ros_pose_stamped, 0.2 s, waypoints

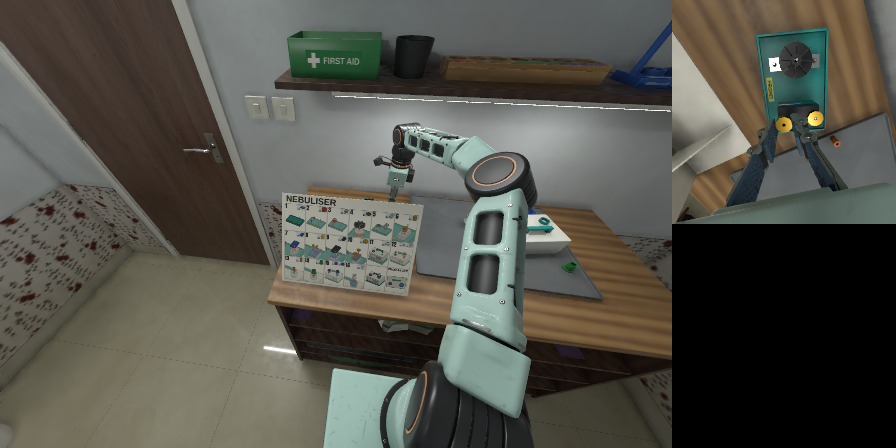R 680 21 111, 0 0 -100, 98 -21 0, 25. Base. Camera 0 146 690, 69 9 -72, 13 -99 0
pose: {position: {x: 0.6800, y: 0.0205, z: 0.1112}, orientation: {x: 0.779, y: 0.627, z: -0.002, w: 0.000}}
gripper: {position: 0.0248}
base: {forward: 0.0000, left: 0.0000, turn_left: 0.000}

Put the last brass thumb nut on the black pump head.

pose: {position: {x: 0.6800, y: 0.0205, z: 0.1062}, orientation: {x: 0.779, y: 0.627, z: -0.002, w: 0.001}}
gripper: {position: 0.0003}
base: {forward: 0.0000, left: -0.0002, turn_left: 0.000}
